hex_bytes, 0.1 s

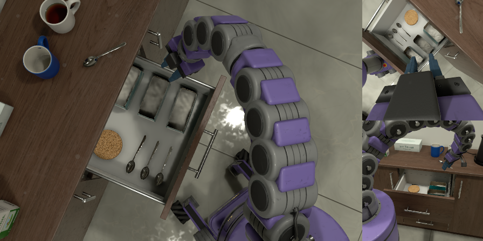R -26 1257 254, -38 90 -20, -48 0 88, 33. Base. Camera 1592, 0 100 9, 100 0 0

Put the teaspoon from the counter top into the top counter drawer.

834858838800800800A69800800800
